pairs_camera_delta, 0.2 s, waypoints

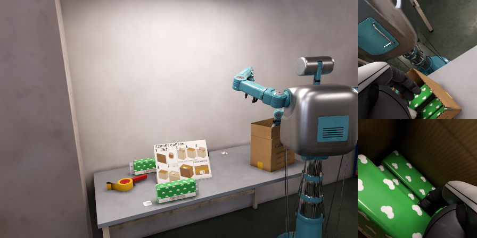R 803 177 1981, 31 92 -23, -45 36 82, 54, tips 16 13 124, 21 81 125, 4 82 125. L 574 -162 1950, -14 87 48, -52 -48 71, 68, tips 15 -6 124, 21 -88 126, 4 -89 126. Base. Camera 1607, -5 -98 -21

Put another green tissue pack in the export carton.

R: position x=+1 y=+0 z=-1 rotation rx=-0.1 ry=+0.0 rz=-0.2 grip=+1 thumb thumb_x=+0 thumb_y=-1 thumb_z=+0 index index_x=+0 index_y=+1 index_z=+0 middle middle_x=+0 middle_y=+1 middle_z=+0 | L: position x=+0 y=+0 z=+0 thumb thumb_x=+0 thumb_y=+0 thumb_z=+0 index index_x=+0 index_y=-1 index_z=+0 middle middle_x=+0 middle_y=+0 middle_z=+0 | base forward=+0 left=+0 turn_left=+0.0
